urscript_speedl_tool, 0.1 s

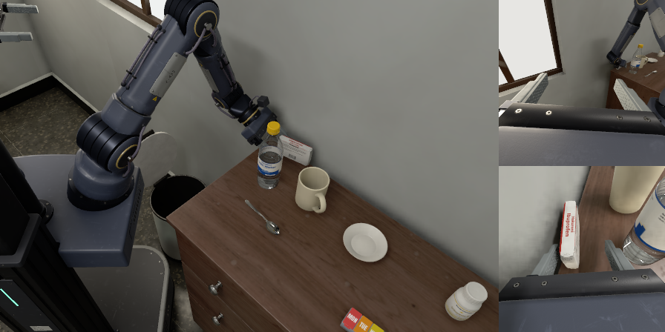R 123 819 801, 72 57 -39, -48 0 -88, 74. L -576 547 991, 98 9 19, 18 12 -98, 110. Camera 1655, 2 75 66, 100 -3 0

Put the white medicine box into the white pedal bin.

speedl(in_tool([-0.003, 0.004, 0.002, 0.00, 0.00, 0.00]), a=5) # right
rq_move(83) # right
speedl(in_tool([0.000, 0.000, 0.000, 0.00, 0.00, 0.00]), a=5) # left
rq_move(0) # left
